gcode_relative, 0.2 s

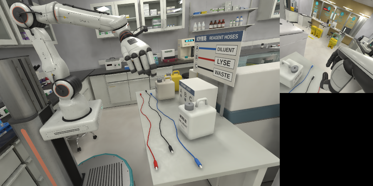R 492 -207 347, 25 -9 -96, 9 -99 11, 12, tips 24 42 154, 25 89 156, 9 62 104, -14 57 93, -30 56 84. Base. Camera 370 -725 495, 11 92 -38, 98 -17 -11

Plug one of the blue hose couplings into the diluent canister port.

G91 G1 X8.1 Y-12.7 Z-11.9 A1.9 B3.6 C7.6 S13.3
